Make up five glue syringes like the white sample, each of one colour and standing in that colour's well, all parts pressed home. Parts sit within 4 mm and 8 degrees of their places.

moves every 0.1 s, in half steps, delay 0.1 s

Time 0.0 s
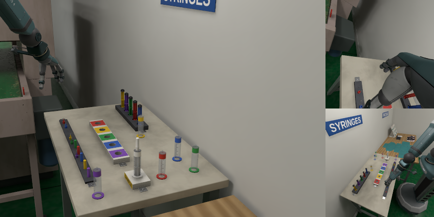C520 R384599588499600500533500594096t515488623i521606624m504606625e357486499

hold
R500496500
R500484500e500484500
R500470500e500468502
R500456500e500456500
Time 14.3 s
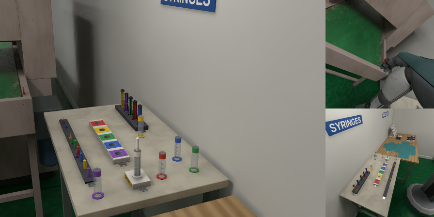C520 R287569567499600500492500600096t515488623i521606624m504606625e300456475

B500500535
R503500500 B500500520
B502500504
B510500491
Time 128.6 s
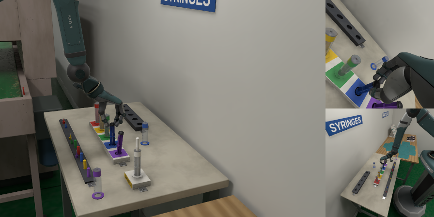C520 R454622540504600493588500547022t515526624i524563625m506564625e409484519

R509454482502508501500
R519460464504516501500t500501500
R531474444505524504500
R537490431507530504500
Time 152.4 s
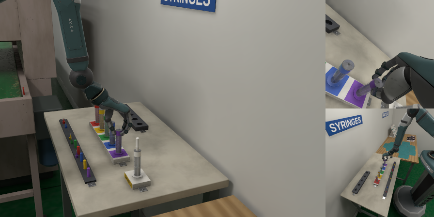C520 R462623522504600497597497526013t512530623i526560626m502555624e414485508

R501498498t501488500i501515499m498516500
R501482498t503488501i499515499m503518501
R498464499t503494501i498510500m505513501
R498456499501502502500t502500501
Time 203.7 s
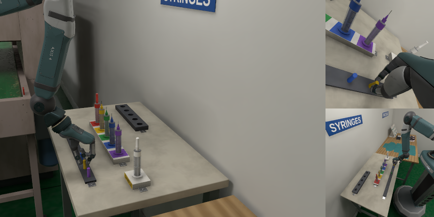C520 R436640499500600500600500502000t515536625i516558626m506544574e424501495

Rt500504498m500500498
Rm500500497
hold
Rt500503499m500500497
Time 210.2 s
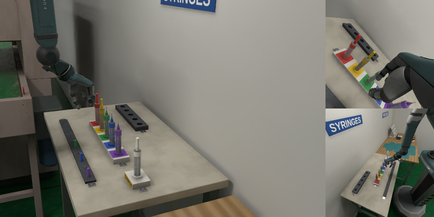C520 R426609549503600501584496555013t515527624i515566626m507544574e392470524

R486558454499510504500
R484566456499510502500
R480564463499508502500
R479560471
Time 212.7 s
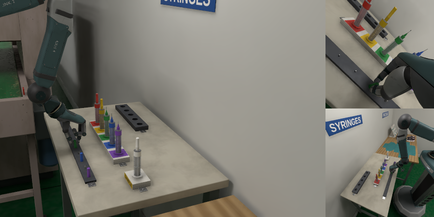C520 R419640537500600500588500547001t515533625i516556626m507544571e416502531

R500478500
R499456502499500502500
R503434503
R507422506498498501500
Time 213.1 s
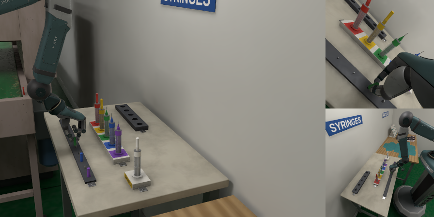C520 R419636537500600500588500547001t515533625i516555626m507544570e413497530

R514424510495496503500
R521430514495494503500
R522432517495494503500
R524434519
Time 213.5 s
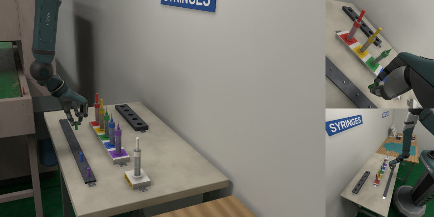C520 R422620539499600497587503549001t515533625i516555626m507544570e402478524

R531438523497496503500
R542444533495494503500
R559454546495492503500
R572466554495492503500
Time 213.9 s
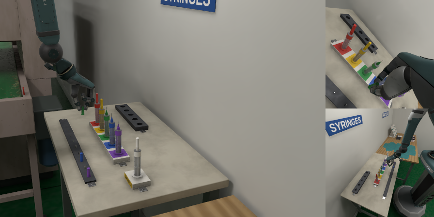C520 R428607544497600494585506553001t515533625i516555626m507544570e391467519

R574480555495492503500
R565494548498494501500
R546506536
R527512522500498500500
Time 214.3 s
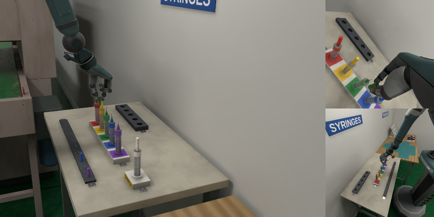C520 R443602555495599491582509557001t515533625i516555626m507544570e391467520

R512508510
hold
hold
hold
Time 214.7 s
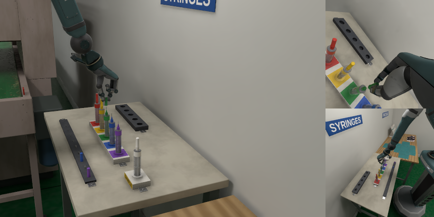C520 R447604558495599491581509557001t515533625i516555626m507544570e394470522

R499502498506504495500
R499504496509506492500
R499508498506504493500
R498512499503502497500
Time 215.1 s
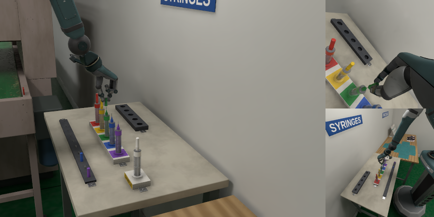C520 R447604557498600494583505556001t515533625i516555626m507544570e394470522

R500520500
R500526500
R500526500
R500520500
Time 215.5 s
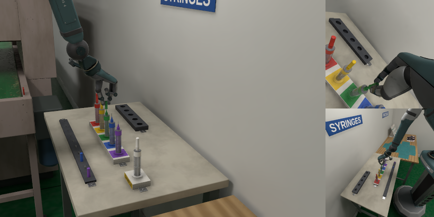C520 R446608557499600495583503555001t515533625i516555626m507544570e396473524

R500512500
R500506500
R500502500
hold
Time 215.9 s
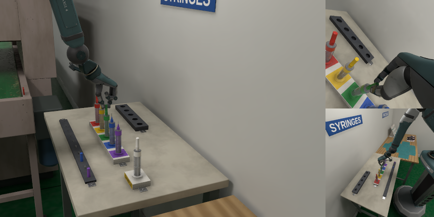C520 R447611557499600495583503555001t515533625i516555626m507544570e398475525

hold
Rt500502499i500498499
Rt499500500i500499500
Rt500498500i500502500
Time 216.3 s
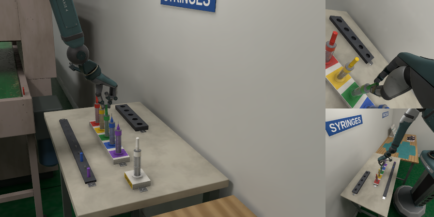C520 R446611557499600495583503555001t515533624i516555626m507544570e398475525

Rt500496500i499504500
Rt500490500i499513499m500500501
Rt500492500i499511499m500500502
Rt500498500i499507499
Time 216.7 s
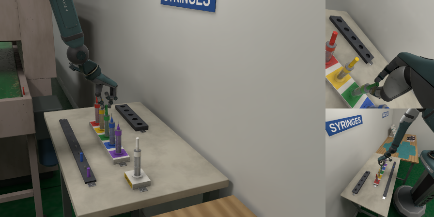C520 R446611557499600495583503555008t515529624i516560626m507544570e398475525

Ri500502500m500500502
R500490500m500500502
R501472498
R493468481500504500500i500499500m500500502
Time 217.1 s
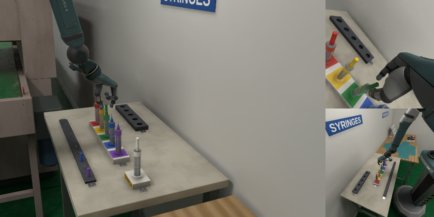C520 R447610557499600495583503555014t515527624i515567625m507544572e398474525

R482478453500508500500
R476492426502514501500
R469500408502520501500
R465508398502524501500
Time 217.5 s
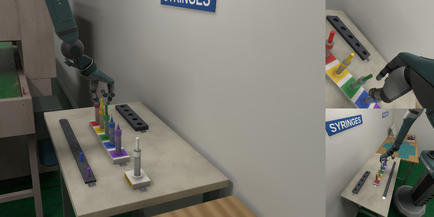C520 R443606549499600496586503550013t515527624i515566625m507544574e394469519

R466518396502524501500
R470524408502524499500
R478528425501520498500
R485536435500518500500
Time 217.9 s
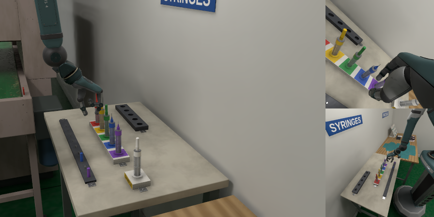C520 R436609529499600498594501535013t515527624i515566625m507544574e397469512

R489550438500518500500
R487558444500518500500
R482558455501514498500
R482558468501510498500
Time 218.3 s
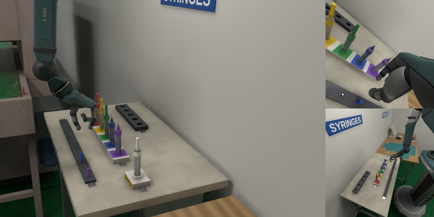C520 R433618517499600499597501522013t515527624i515566625m507544574e407477507

R487562480500506500500
R495560488500504500500
R498550493
R499532496
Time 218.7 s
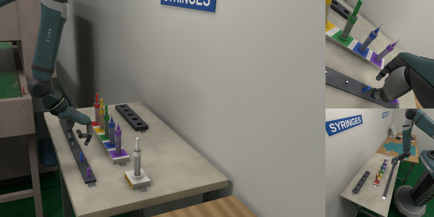C520 R430631512500600500599500517013t515527624i515566625m507544574e418491506

hold
R500502500
hold
hold
R502512501t500505500i500495500
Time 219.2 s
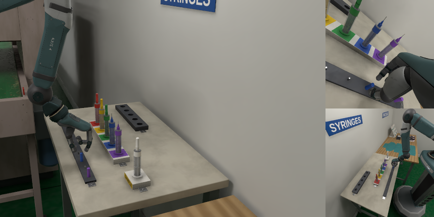C520 R430635512500600500599500517013t515527624i515566625m507544574e421496506

R502526501
R502526501t500505500i500495500
R502518501t500505500i501494500
Rt500505500i501495500
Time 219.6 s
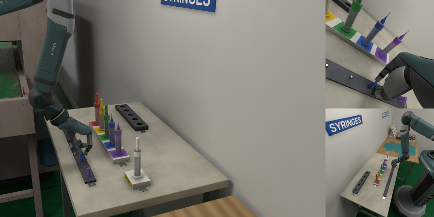C520 R431639512500600500599500517006t515531624i515562626m507544574e423500507

Rt500505500i501494500
R500500500t500505500i501494500
Rt500502499i500497499
Rt500503498i500497498m500500498
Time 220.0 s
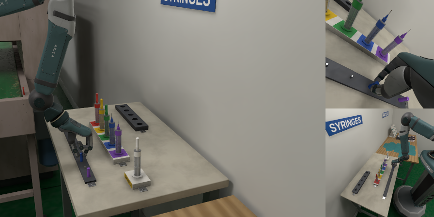C520 R431640512500600500599500517000t515535625i516557626m507544574e423502507

Rm500500497
hold
Rm500500497
R500496500
